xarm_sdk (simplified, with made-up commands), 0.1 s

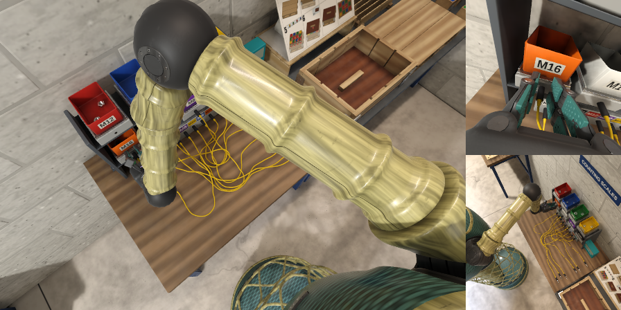R 812 10 147, 89 -9 -45, -11 -99 -1, 25. Camera 306 33 984, 29 -28 -92, -72 -70 -2
arm.set_servo_cartesian([812.4, 9.9, 146.7, -179.0, -63.4, -7.2])
arm.set_gripper_position(186)

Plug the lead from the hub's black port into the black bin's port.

arm.set_servo_cartesian([809.5, 10.4, 150.4, -179.0, -63.4, -7.2])
